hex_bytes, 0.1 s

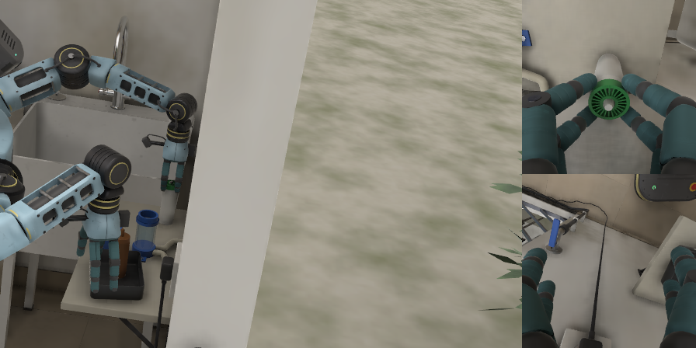R -178 867 1389, 0 100 0, -40 0 92, 112, tips 19 -66 131, 19 66 131, -19 66 131, -19 -66 131. L -80 945 1982, 0 100 0, -3 0 100, 22, tips 19 19 130, 19 -19 131, -19 -19 130, -19 19 131. Base. Camera 1913, 7 40 91, 98 -17 0

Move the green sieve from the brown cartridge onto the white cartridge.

8008008008008008000008008008008008008008008008008008008007FF80383F7FF80381DC36800800800800800800800800800800800800800800800
